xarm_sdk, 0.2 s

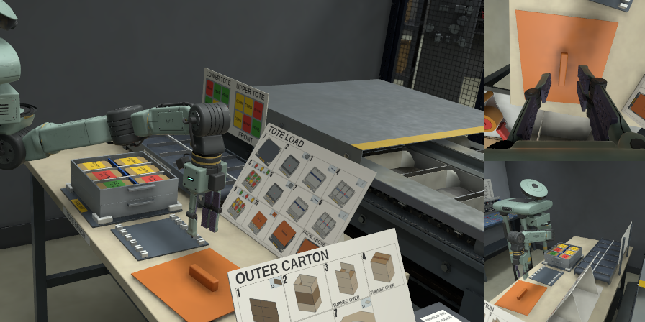R 490 -596 965, 0 0 -100, 97 24 0, 40. Base. Camera -117 -1600 1549, 54 77 -34, 84 -54 9
arm.set_servo_cartesian([489.6, -596.2, 965.0, -180.0, -0.1, 103.9])
arm.set_gripper_position(282)
base.move(0.0, 0.0, 0.0)

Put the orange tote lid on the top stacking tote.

arm.set_servo_cartesian([491.5, -609.7, 928.7, -180.0, -0.1, 100.7])
base.move(-0.1, 0.1, 0.0)
